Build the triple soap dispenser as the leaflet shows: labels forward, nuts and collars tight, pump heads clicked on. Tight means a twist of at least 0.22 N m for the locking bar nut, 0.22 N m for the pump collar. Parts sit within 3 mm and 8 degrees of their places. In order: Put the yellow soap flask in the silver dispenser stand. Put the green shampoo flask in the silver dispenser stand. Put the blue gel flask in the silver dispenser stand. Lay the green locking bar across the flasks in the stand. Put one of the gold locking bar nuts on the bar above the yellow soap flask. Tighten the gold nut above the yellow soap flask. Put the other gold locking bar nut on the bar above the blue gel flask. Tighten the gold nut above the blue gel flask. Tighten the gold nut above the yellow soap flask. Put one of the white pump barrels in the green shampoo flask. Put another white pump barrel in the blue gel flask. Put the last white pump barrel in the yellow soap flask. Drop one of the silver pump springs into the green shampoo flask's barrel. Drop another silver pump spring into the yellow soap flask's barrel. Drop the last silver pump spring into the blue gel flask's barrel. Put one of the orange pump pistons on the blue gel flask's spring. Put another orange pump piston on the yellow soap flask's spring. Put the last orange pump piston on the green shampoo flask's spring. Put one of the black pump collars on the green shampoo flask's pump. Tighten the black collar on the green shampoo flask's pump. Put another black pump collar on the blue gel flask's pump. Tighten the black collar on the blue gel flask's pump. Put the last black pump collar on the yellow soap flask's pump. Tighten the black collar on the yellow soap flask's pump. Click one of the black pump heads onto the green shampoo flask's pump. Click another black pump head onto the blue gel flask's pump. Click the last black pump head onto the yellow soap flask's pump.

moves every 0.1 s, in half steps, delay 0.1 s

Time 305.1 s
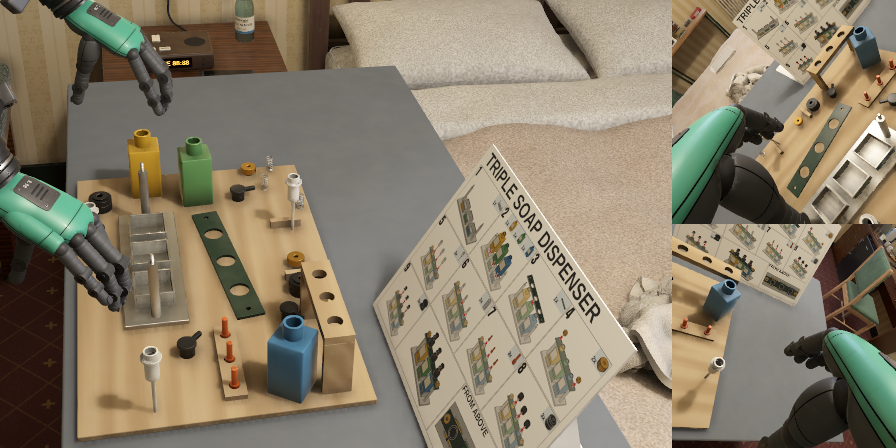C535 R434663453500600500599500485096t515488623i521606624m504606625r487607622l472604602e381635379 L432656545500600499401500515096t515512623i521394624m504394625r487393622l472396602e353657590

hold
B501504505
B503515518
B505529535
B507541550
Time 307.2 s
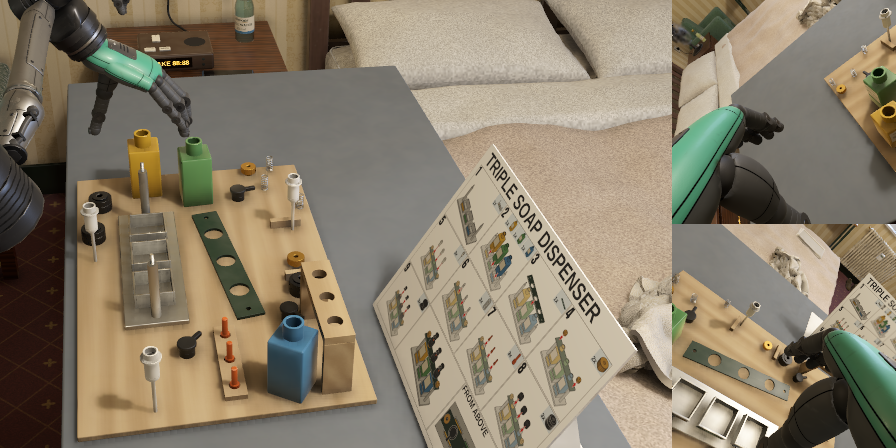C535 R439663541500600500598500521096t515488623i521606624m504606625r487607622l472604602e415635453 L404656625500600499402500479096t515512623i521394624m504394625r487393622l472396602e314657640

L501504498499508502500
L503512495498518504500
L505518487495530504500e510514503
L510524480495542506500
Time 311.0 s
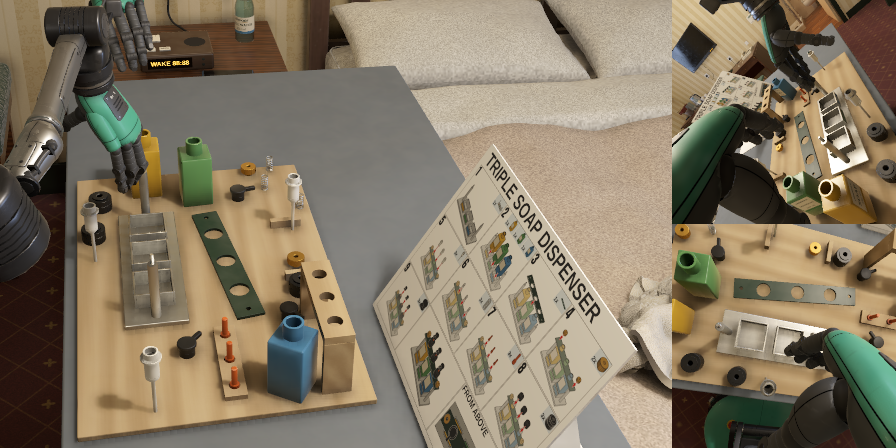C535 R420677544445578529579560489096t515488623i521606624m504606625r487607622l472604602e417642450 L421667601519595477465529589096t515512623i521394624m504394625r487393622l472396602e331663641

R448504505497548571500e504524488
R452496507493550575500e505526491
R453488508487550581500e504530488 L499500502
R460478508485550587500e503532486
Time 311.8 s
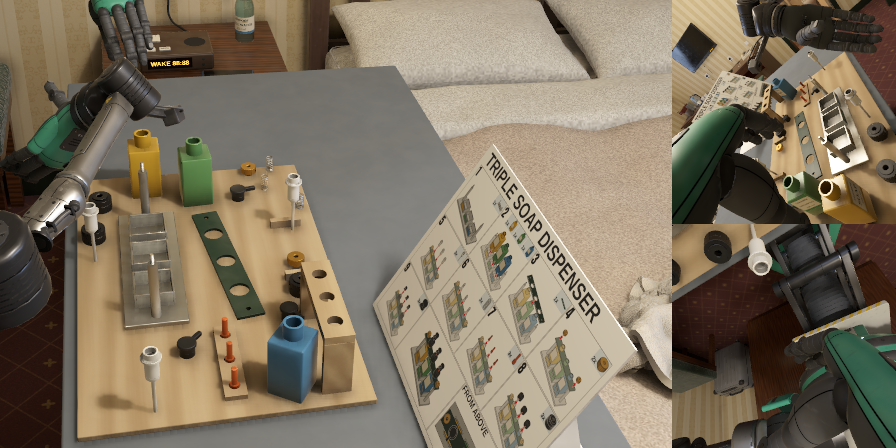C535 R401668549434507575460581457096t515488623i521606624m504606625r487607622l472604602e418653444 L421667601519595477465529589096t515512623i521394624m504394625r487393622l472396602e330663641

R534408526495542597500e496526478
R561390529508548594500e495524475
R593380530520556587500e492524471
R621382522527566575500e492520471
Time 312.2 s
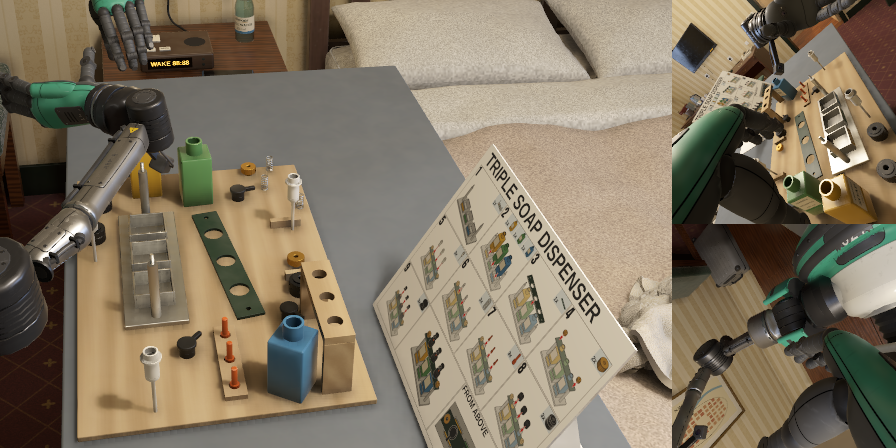C535 R409648555469476592408531477096t515488623i521606624m504606625r487607622l472604602e418658440 L421667601519595477465529589096t515512623i521394624m504394625r487393622l472396602e331663641

R638396508524570562500e491514470
R643420493518572552500e491512473
R641444480511570548500e490510472
R635472468501566546500e489510474
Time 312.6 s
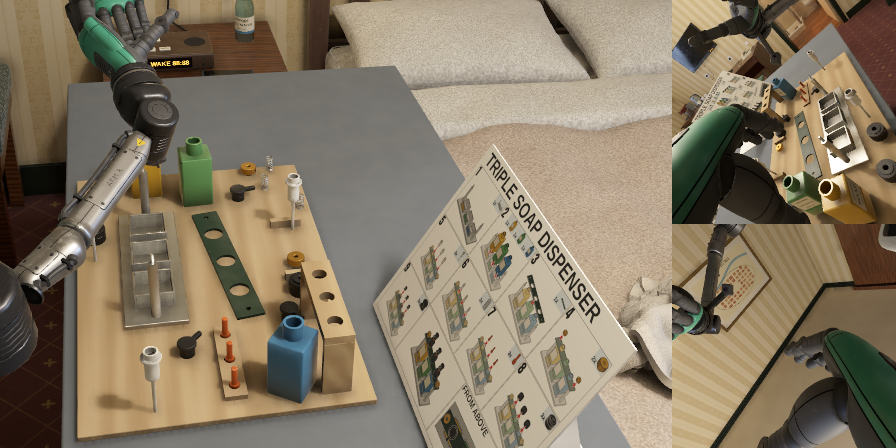C535 R439626558530460587405484526096t515488623i521606624m504606625r487607622l472604602e416661434 L421667601519595477465529589096t515512623i521394624m504394625r487393622l472396602e331663641

R625494459491562545500e489508474
R609516450483556545500e489508474
R590540447477548544500
R570554446470540545500e488508476
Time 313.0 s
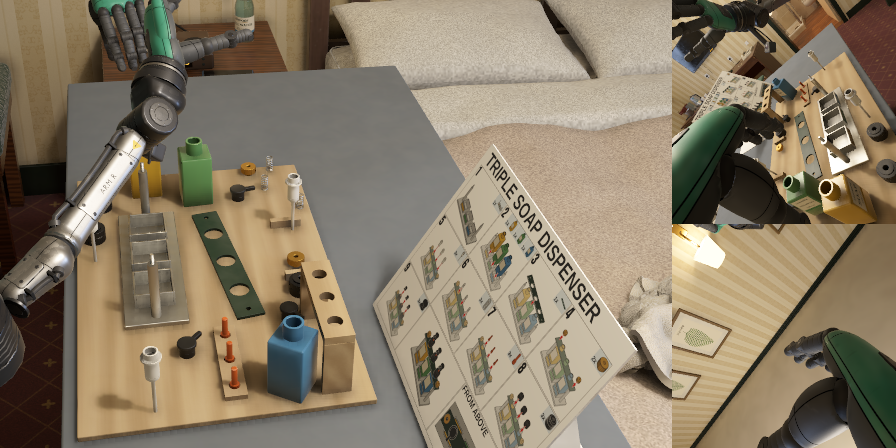C535 R468625549574482564435459564096t515488623i521606624m504606625r487607622l472604602e414662429 L421667601519595477465529589096t515512623i521394624m504394625r487393622l472396602e331663641

R548564446464530544500e489504478
R522570444462520543500e487504477 L498498499
R501576446460512542500e487506477
R485574447458506542500e488502480
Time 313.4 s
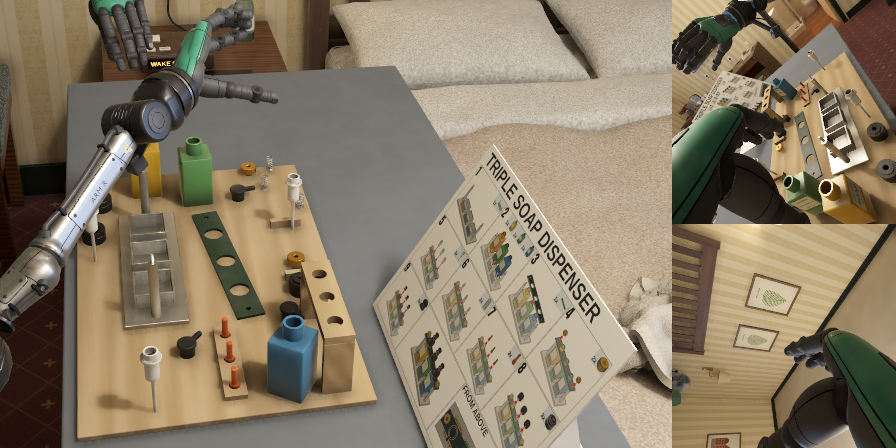C535 R479640537586523545466461586096t515488623i521606624m504606625r487607622l472604602e411663424 L421667601519595477465529589096t515512623i521394624m504394625r487393622l472396602e331663641

R469574446459500540500e488500480
R454568445462494539500e488500480
R445562440464488540500e486500479
R440552433466486541500e484500478
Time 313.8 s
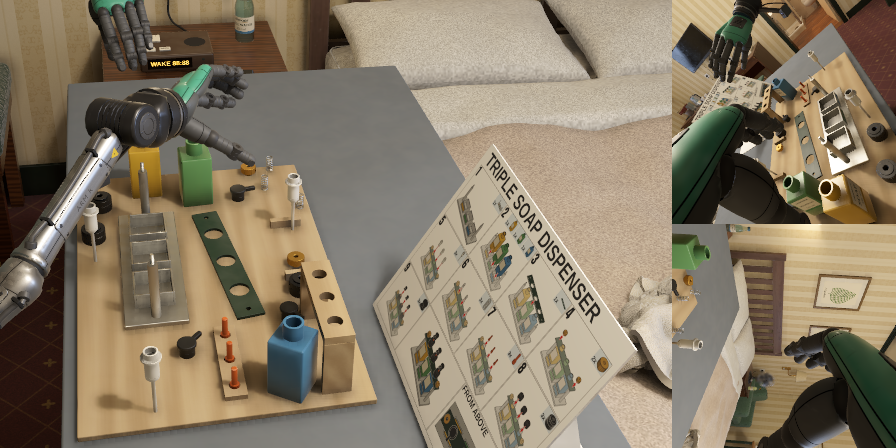C535 R473657525575558532475479595096t515488623i521606624m504606625r487607622l472604602e408664419 L421667601519595477465529589096t515512623i521394624m504394625r487393622l472396602e330663641

R438542423472486542500e480500474
R438536414477488544500
R447524407485492546500
R458512406494500546500
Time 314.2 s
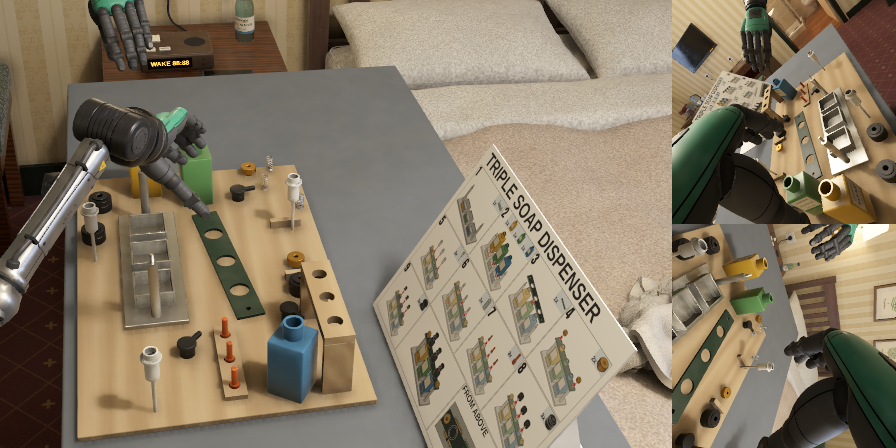C535 R458668509551583524470491595096t515488623i521606624m504606625r487607622l472604602e403664412 L420667601519595477465529589096t515512623i521394624m504394625r487393622l472396602e330663641

R469504412500510543500
R478496421506514537500
R486492432509516531500
R492492442509516527500
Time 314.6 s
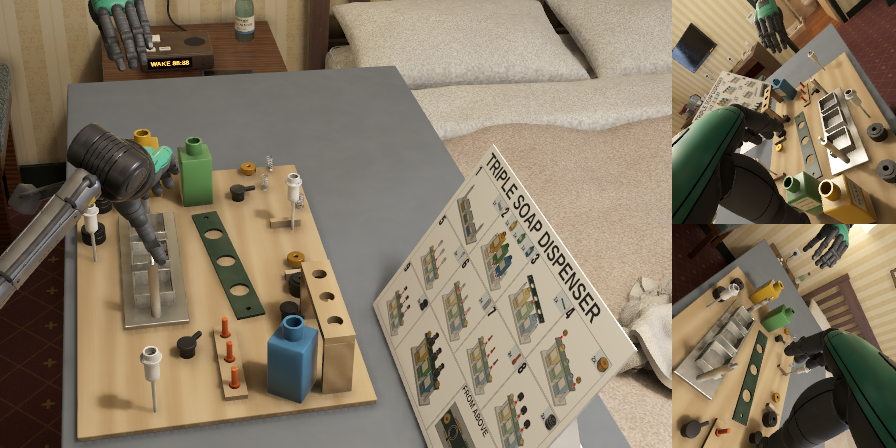C535 R450670490525594523477483596096t515488623i521606624m504606625r487607622l472604602e395664404 L421667601519595477465529589096t515512623i521394624m504394625r487393622l472396602e330663641

R495492453506516523500
R497490462504514518500
R497492471504510513500
R497494480504506509500
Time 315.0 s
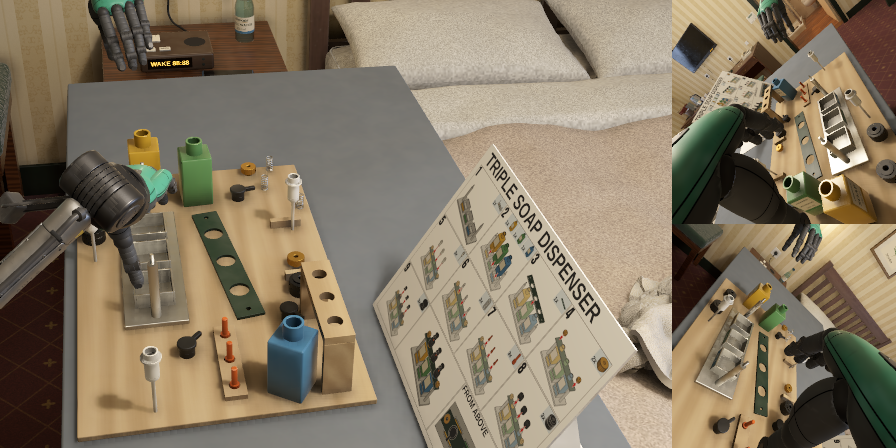C535 R448668480512596526491475596096t515488623i521606624m504606625r487607622l472604602e389664399 L421667601519595477465529589096t515512623i521394624m504394625r487393622l472396602e330663641

R497496487502504505500
hold
hold
hold
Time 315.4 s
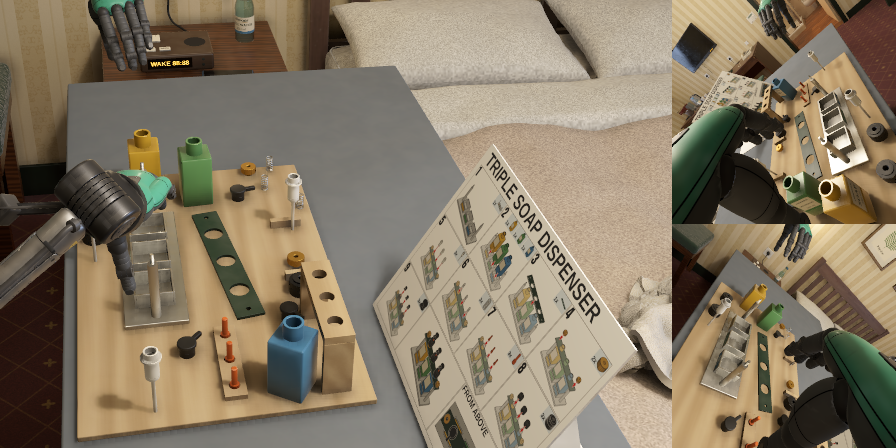C535 R447667477508596527496473596096t515488623i521606624m504606625r487607622l472604602e387663398 L421667601519595477465529589096t515512623i521394624m504394625r487393622l472396602e330663641

hold
hold
R499500502
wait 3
R500498500
Li501500500r500507501l500501501
Li502500500m501500500r500533498l502518507
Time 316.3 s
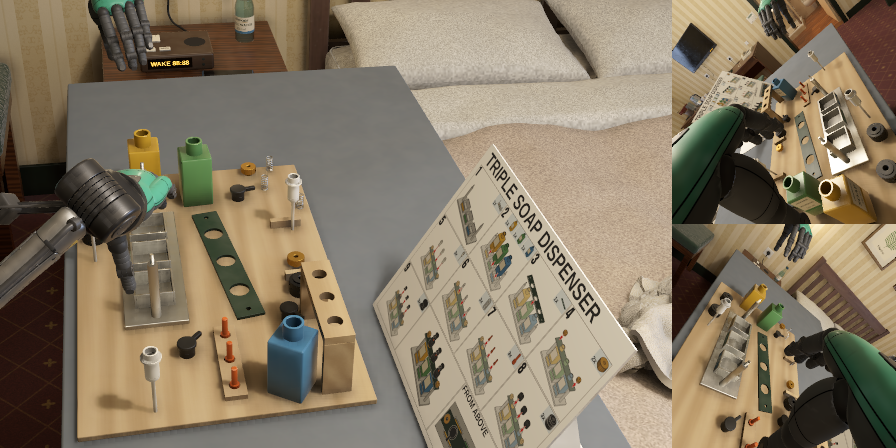C535 R447667477508596527496473596096t515488623i521606624m504606625r487607622l472604602e387663398 L421667601519595477465529589096t515512623i521394624m504394625r487393622l472396602e330663641

Lm502500500r502561474l505549500
Li502500500r502553453l507562474
Lr504528453l505541454
Ll503513460
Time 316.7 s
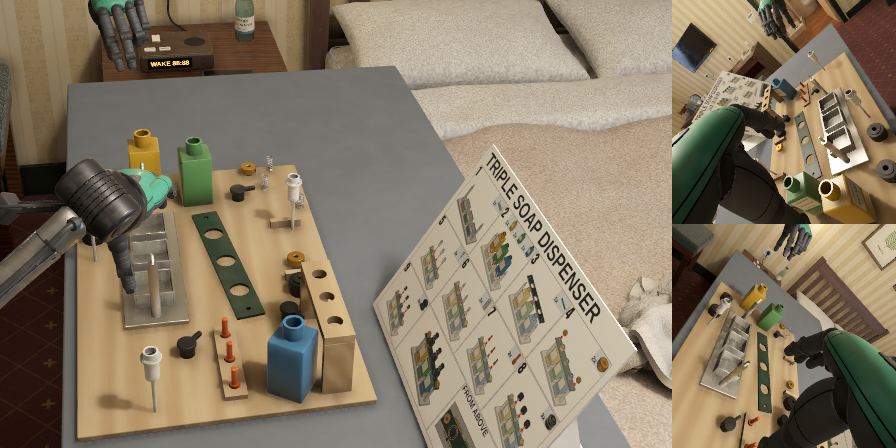C535 R447667477508596527496473596096t515488623i521606624m504606625r487607622l472604602e387663398 L421667601519595477465529589096t515512623i524395624m506394625r490458585l477457590e330663641

Ll500500481
Lr500500495l501500494
hold
Ri501500500r500493501l500499501
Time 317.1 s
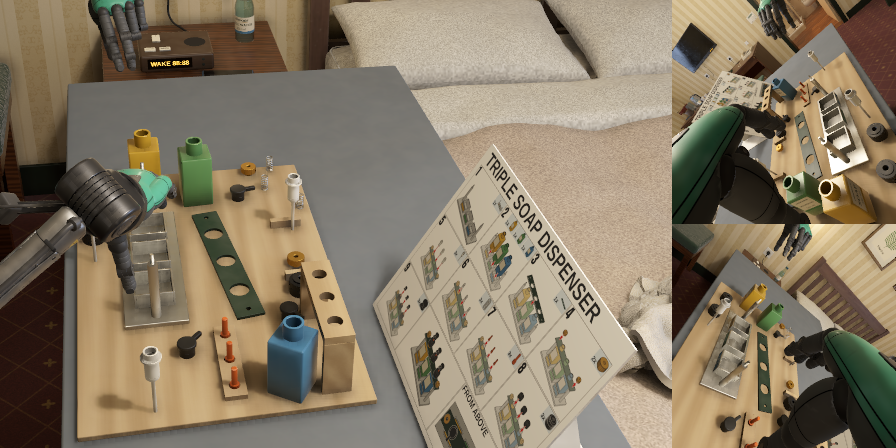C535 R447667477508596527496473596096t515488623i521606624m504606625r487607622l472604602e387663398 L421667601519595477465529589096t515512623i524395624m506394625r490460568l479461560e330663641

Ri502500500m501500500r500467498l502482507 Lr500500499
Ri502500500m502500500r501439474l505451500
Rr502447453l507438474
Rr500472451l504459454
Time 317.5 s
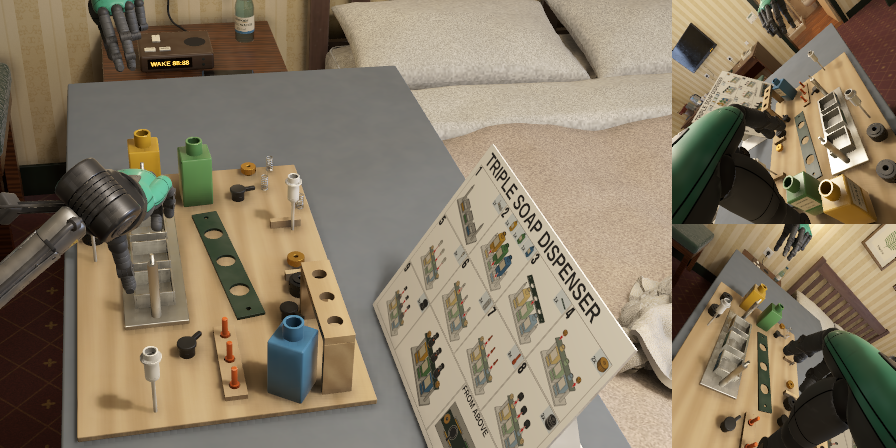C535 R447667477508596527496473596096t515488623i523606624m505606625r490554607l476566607e387663398 L421667601519595477465529589096t515512623i524395624m506394625r490460567l479461560e330663641

Rr501493475l501486462
Rr501499493l500500481
Rr501500498l501500497
Rr500501496l501500497 L502504496502498501500t500495501i500508501m500505500
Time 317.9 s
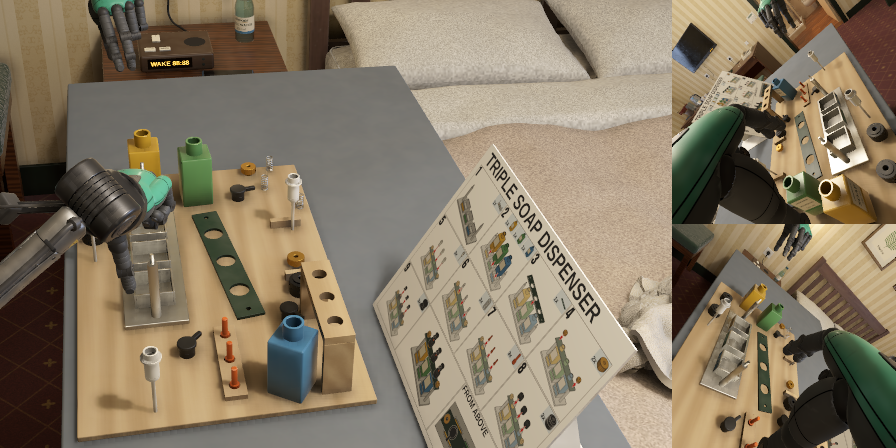C535 R447667477508596527496473596096t515488623i523606624m506606625r490540570l478539562e387663398 L421667601519595477465529589096t515512623i524395624m506394625r490460567l479461560e330663641

Rr500500498 L506516492504496505500t500490501i500514501m500511500
Rr500500498 L514532487511492510500t500489501i500514500m500512500
L523552478518486518500t500487500i500511500m500512500
L528566472520482522500t500488500i500512500m500512500
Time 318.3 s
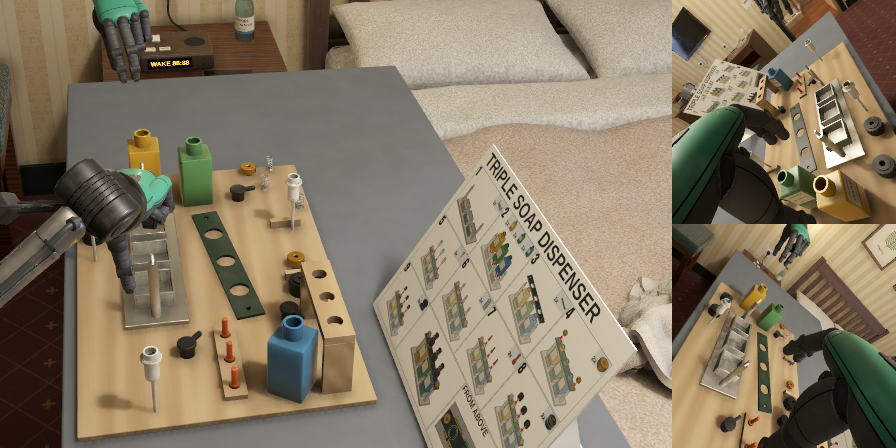C535 R447667477508596527496473596096t515488623i523606624m506606625r490540567l479539560e387663398 L422672599515597483460522589078t515501624i524410625m506405625r490460567l479461560e332663640

Rr500500499 L529570470520482522500t500488500i500513500m500512500
L524562476518484518500t500487500i500511500m500512500
L514544485511490513500t500489500i500505500m500511500
L506524492t500497500i500503500m500505500
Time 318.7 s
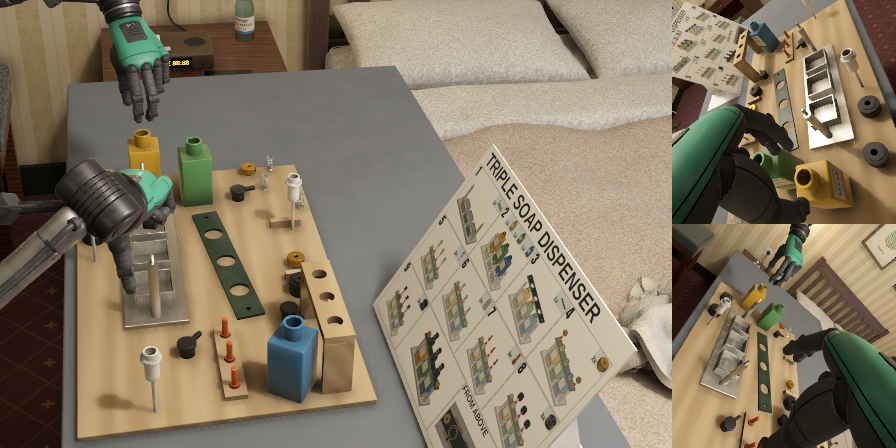C535 R447667477508596527496473596096t515488623i523606624m506606625r490540566l479539560e387663398 L427686594501600497447503585048t515485624i524424625m506421625r490460567l479461560e340665639

L503508499502498501500t500498500i500501500m500503500
L500502500i500502500r500500499
Lt500491499i499505499m500505499r500500498l500499498
Lt500499500i499500500m501500500r500500499l500499500
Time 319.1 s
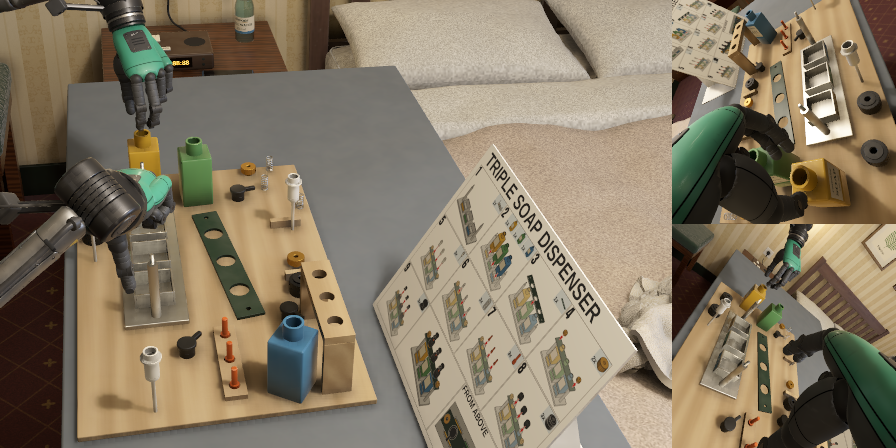C535 R447667477508596527496473596096t515488623i523606624m506606625r490540566l479539560e387663398 L428688594500600499446501584040t515482624i524427625m506426625r490460566l479461560e341666639

L500502500t500495500i500503500m500503500l500500499
L500512500t500501500i501499500m500500501r500500501l500500501
L498524499
L498534499i500498500m500499500l500500501
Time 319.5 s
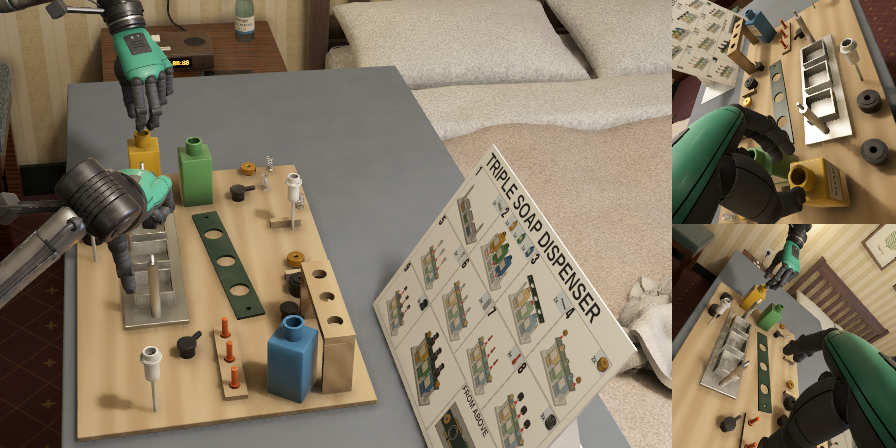C535 R447667477508596527496473596096t515488623i523606624m506606625r490540566l479539560e387663398 L428690594500600499446501584034t515478624i524429625m506428626r490460566l479461559e341666639

L500534500
L500526500
L498514499
L498504499
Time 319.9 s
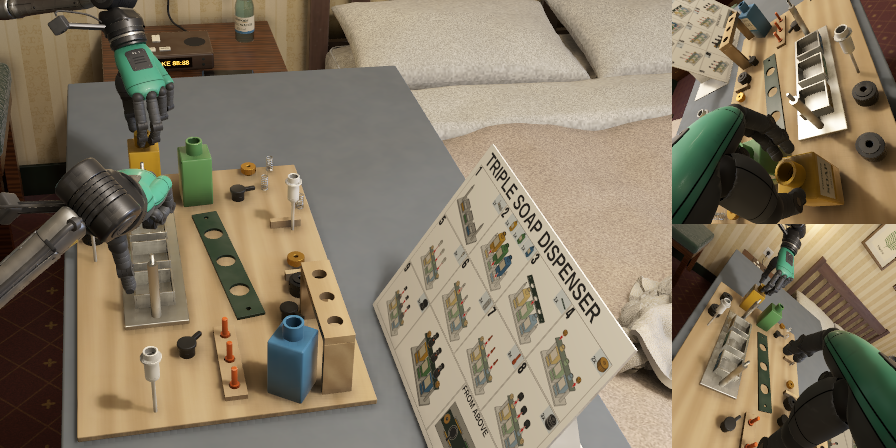C535 R447667477508596527496473596096t515488623i523606624m506606625r490540566l479539560e387663398 L428696594500600499446501584036t515479624i524427625m506427625r490460566l478461560e340668639

L500500500
Lt500498500i500501500m500502500
Lt500496500i500504500m500505500
Lm500505500
Lt500496500i500504500m500505500
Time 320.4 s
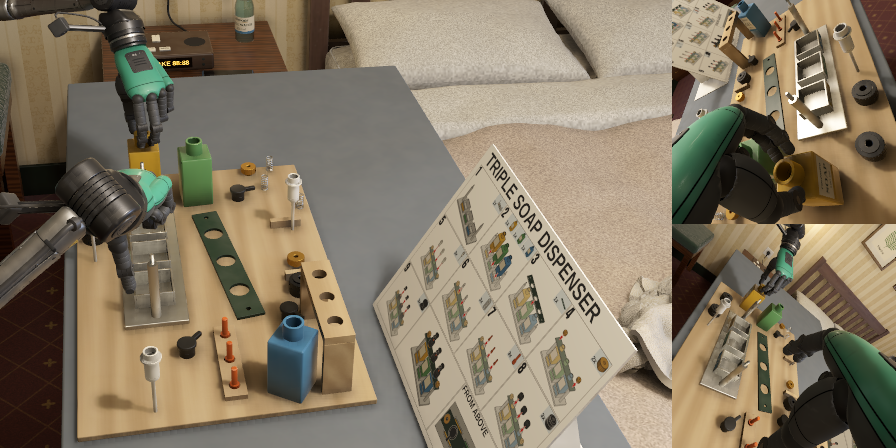C535 R447667477508596527496473596096t515488623i523606624m506606625r490540566l479539560e387663398 L428696594500600499446501584031t515476624i524430625m506431625r490460566l478461560e339668639

Lt500497500i500504500m500505500
Lt500497500i500504500m500505500
Lt500497500i500504500m500503500
Lt500501500i500504500m500500499
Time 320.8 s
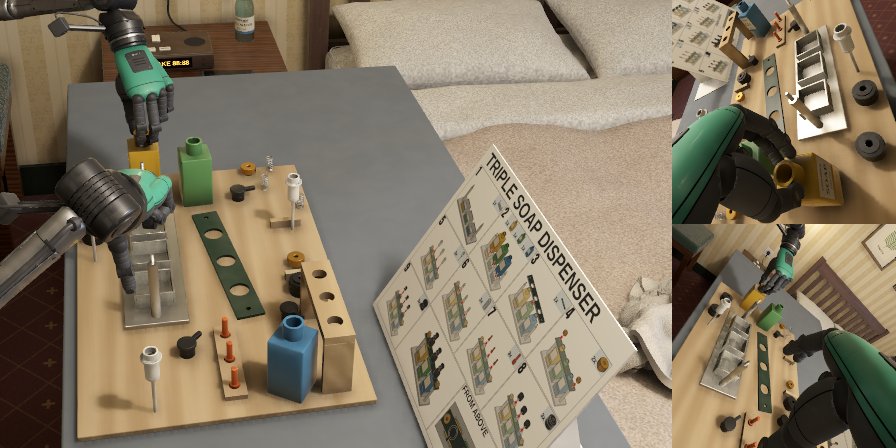C535 R447667477508596527496473596096t515488623i523606624m506606625r490540566l479539560e387663398 L428696594500600498446501584023t515474624i524435625m506435626r490460566l478461560e339668639

Li500504500
Li500504500
Li500504500
Li500505500
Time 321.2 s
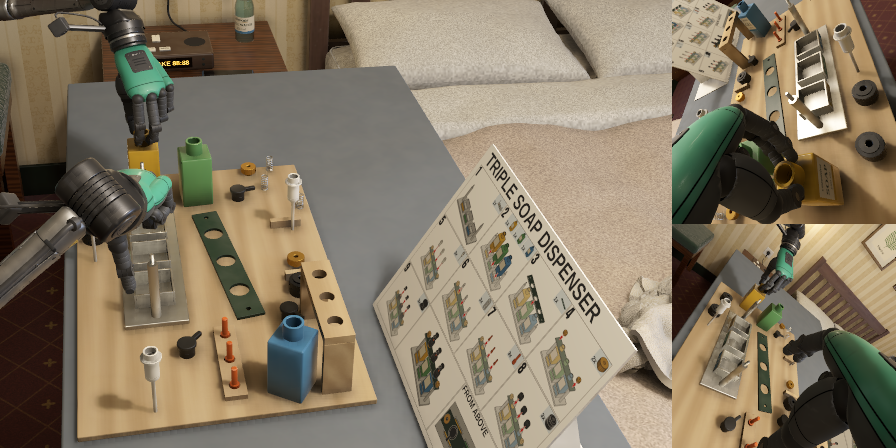C535 R447667477508596527496473596096t515488623i523606624m506606625r490540566l479539560e387663398 L428696594500600498446501584022t515475624i524439625m506435625r490460566l478461560e339668639

Li500501500m500499500
Lt500494499i499501499m500502500r500500499l500500499
Lt500491498i499502498m500504499r500500497l501500497
Li500503499
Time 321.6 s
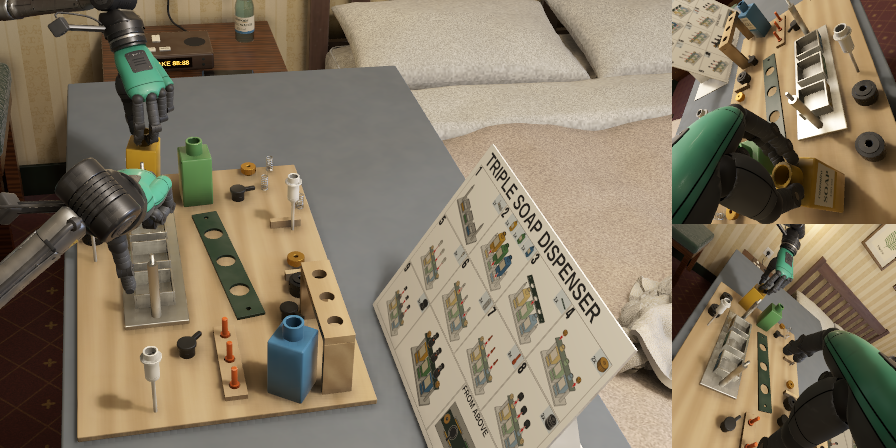C535 R447667477508596527496473596096t515488623i523606624m506606625r490540566l479539560e387663398 L428696594500600499446501584019t515473624i523442625m506435625r490460566l478461559e339668639

Lt501492498m500504498r500500497l501499497
Lt501491498i499504499m500505498r500500497
Lt501490498m500506498r500500497l500500498
Li499504499r500500497l500500498
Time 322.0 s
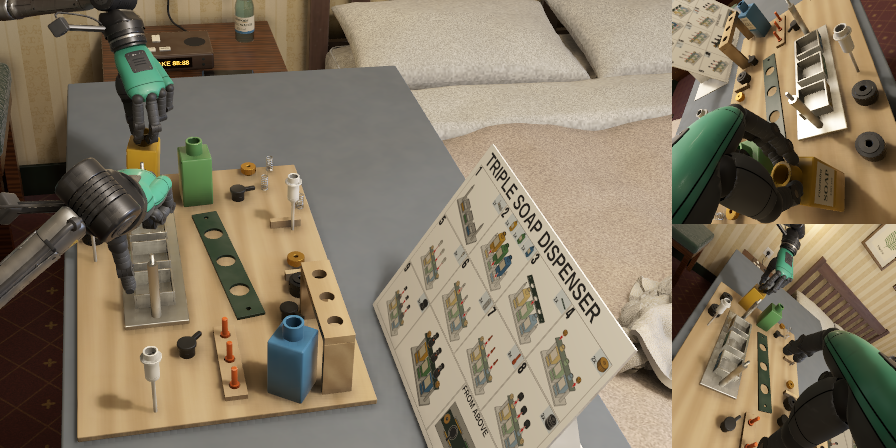C535 R447667477508596527496473596096t515488623i523606624m506606625r490540566l479539560e387663398 L428696594500600498446501584017t516471624i523443625m506435625r490460562l479460556e339668639

Lt500489498i499505499m500507498r500500497l500500498
Lt500489497l500499498
L500490500i499505498r500499498l500499498
L501478498t500488497r500499498l500499498
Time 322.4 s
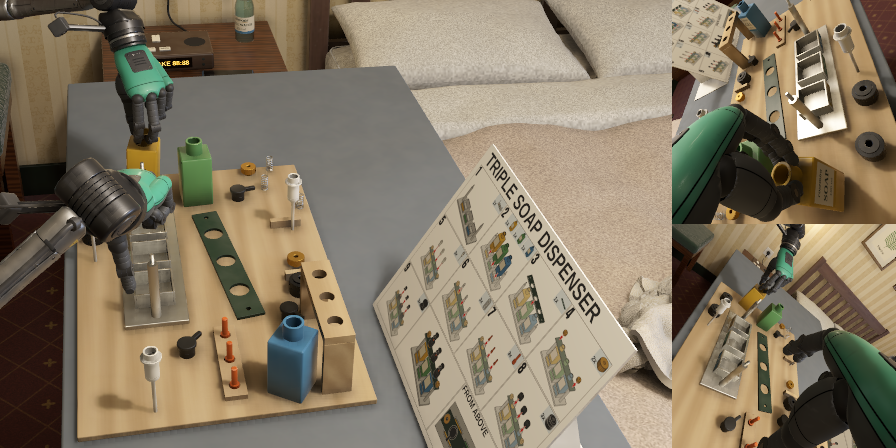C535 R447667477508596527496473596096t515488623i523606624m506606625r490540566l479539560e387663398 L428696594500600499446501584016t515471624i523443625m506436625r490460559l478459553e339668639

L502458492t501488497e512486499
L502440483m500508497r500499499l500499499e520482497
L504422471t501487496e533482492
L508412459r499499499e545480487
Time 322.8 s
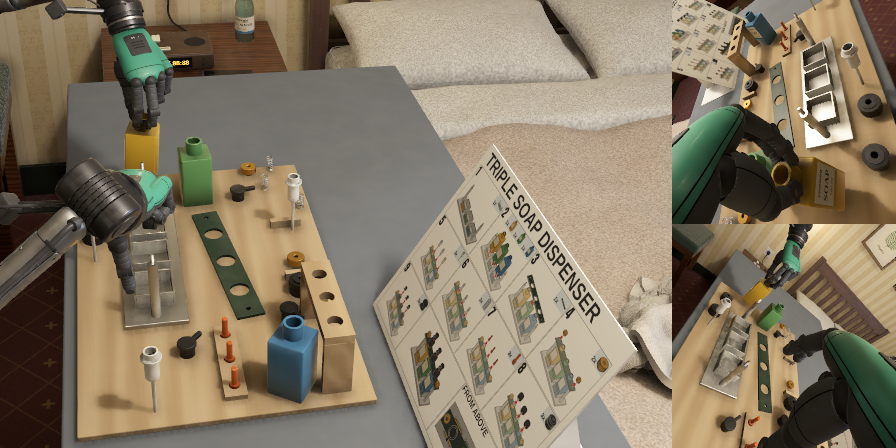C535 R447667477508596527496473596096t515488623i523606624m506606625r490540566l479539560e387664398 L428686591500600499446501584016t515471624i523443625m507436625r490459557l478458551e342666639

L509410448t501486496i499505498m499508497r499499499e551476484
L511412440r500498499e559472477
L512426429500502500500e558474474
L515442422t501486496r500499500e555474472
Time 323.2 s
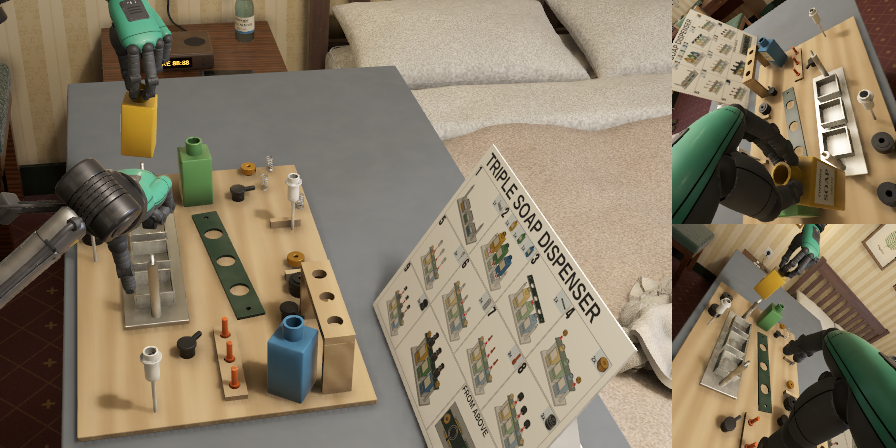C535 R447667477508596527496473596096t515488623i523606624m506606625r490540566l479539560e387664398 L430668580500600499446501584016t515471624i523443625m506436625r490457556l478458551e352661635

L515472418t501485496i499506498m500509496
L514498420
L512526434
L507548452
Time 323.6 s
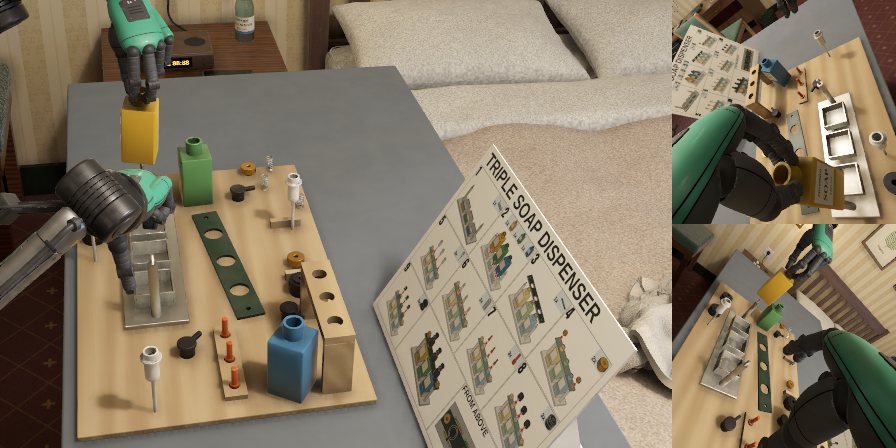C535 R447667477508596527496473596096t515488623i523606624m506606625r490540566l479539560e387664398 L433664563500600499447501585016t515471624i523443625m506436625r490457556l478458551e364657629

L503566472
L501574489
L501570498e483524511
L500560500
